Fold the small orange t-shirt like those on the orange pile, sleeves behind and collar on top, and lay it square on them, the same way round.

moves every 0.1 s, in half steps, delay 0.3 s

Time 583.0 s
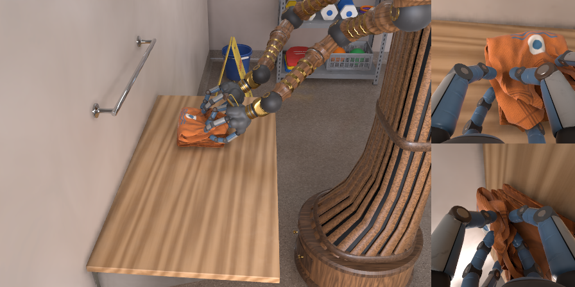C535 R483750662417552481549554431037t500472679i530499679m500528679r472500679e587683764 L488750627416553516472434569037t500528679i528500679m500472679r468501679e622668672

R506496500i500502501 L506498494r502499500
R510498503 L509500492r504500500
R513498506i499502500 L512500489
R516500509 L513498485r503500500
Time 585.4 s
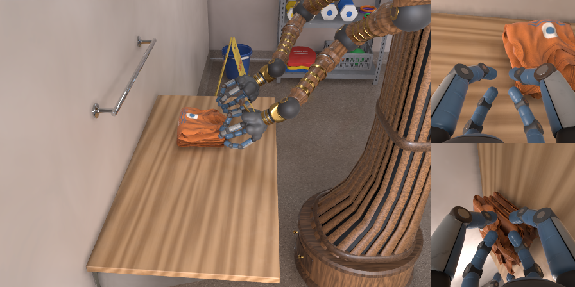C535 R501749675417552481549553431036t500472679i528500679m500528679r472500679e602680777 L503749614416552516472434569036t500528679i528500679m500472679r472500679e629673671

hold
Le513514493
Le527526488
Le530530484
Le528530484
R503492499501500498500 L503494497
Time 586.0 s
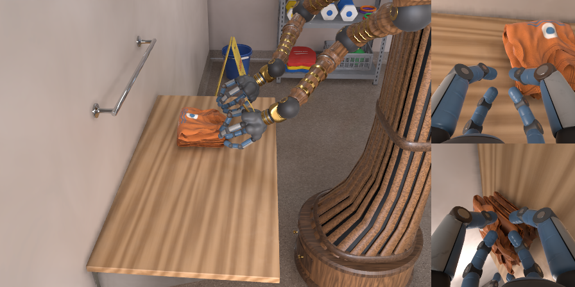C535 R501749675417552481549553431036t500472679i528500679m500528679r472500679e602680777 L502749614416553516472434569036t500528679i528500679m500472679r472500679e632676670

R503484499501500496500 L504486499
R502476501500500492500 L507478498
R501466503499500489500 L509472499
R501458503500500487500 L511464497e508488509
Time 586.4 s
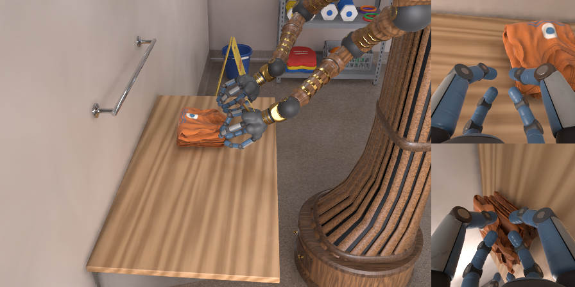C535 R501747675418554481550553431036t500472679i528500679m500528679r472500679e601679778 L503748614416553516472434569036t500528679i528500679m500472679r472500679e636679668

R502456501500500485500 L511460497
R501454498502500482500 L511460497
R499456497500500479500 L509460497501498498500
R495458496501500475500 L508460500500498494500
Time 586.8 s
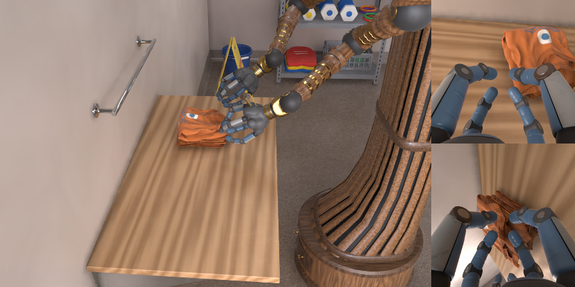C535 R501740676423561481555548431036t500472679i528500679m500528679r472500679e595669781 L505740614416552516472434569036t500528679i528500679m500472679r472500679e637676670

R493458496501500471500 L509460505499500489500
R488458492501500469500 L512460510499500489500
R480458490501500469500 L510460516499498489500
R474460488501500469500 L510462520500498487500
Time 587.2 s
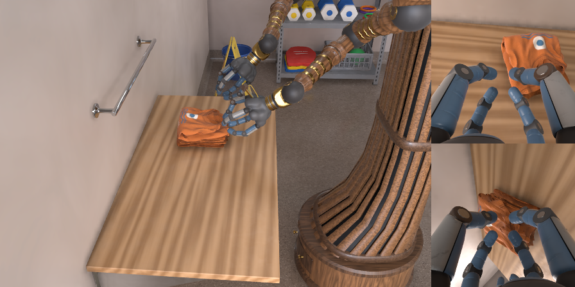C535 R501731676435574481562537431036t500472679i528500679m500528679r472500679e583653782 L507732614419556515468435569036t500528679i528500679m500472679r472500679e635668675

R473462487501500469500 L510462522500498487500
R467462483501500469500 L510462528500498487500e504450520
R464462480499500468500 L511462533499498489500e521470513
R466466481499500470500 L511466533499500489500e525484508
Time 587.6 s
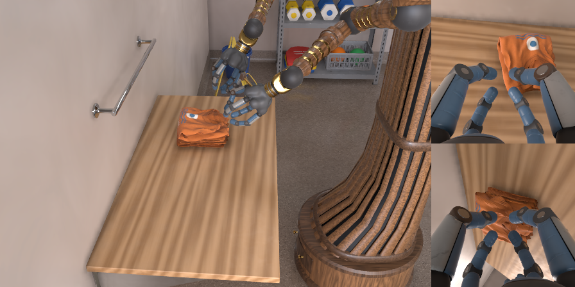C535 R495723673456588482570521431036t500472679i528500679m500528679r472500679e570635777 L509723620424564514461439569036t500528679i528500679m500472679r472500679e633655681

R469472484500498475500 L509470530500500492500e522490505
R475480486502498482500 L506478521500498494500e511488504
R483486488500500485500 L505486516500498494500e503482505
R492492493 L503490509e496482505
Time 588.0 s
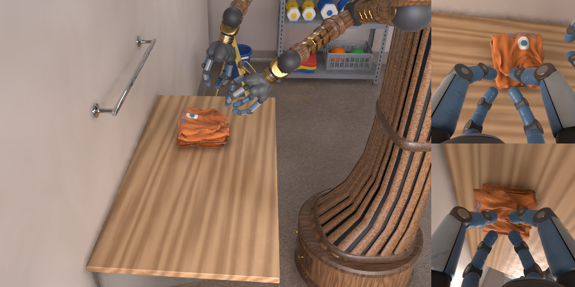C535 R488717670475595482573506432036t500472679i528500679m500528679r472500679e560625769 L511717627429569513456442569036t500528679i528500679m500472679r472500679e639650683

hold
hold
hold
R509502497498500499500t500498500i502500500m500502500r498500500 L508502496
